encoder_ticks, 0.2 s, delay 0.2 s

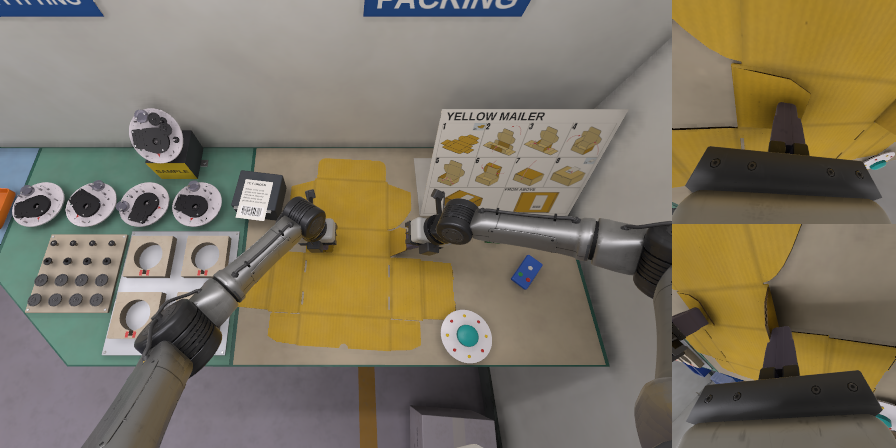R joints 48 53 -92 99 66 -39 63, 426 -246 64, 13 35 -93, -22 -90 -38, 0. L joints 37 5 -65 63 47 -71 34, 481 -32 22, -6 -22 -97, -24 -94 22, 0. Torso joints 510. Base. Head -11 69. Camera 215 -11 833, 36 -7 -93, -20 -98 0
2593,2655,1002,3169,2794,1604,2765,0,2473,2105,1308,2762,2584,1235,2433,0,510,0,0,2048,1918,2829

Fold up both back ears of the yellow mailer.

2613,2560,995,3134,2757,1507,2845,0,2470,2104,1307,2759,2584,1239,2431,0,510,0,0,2048,1916,2828
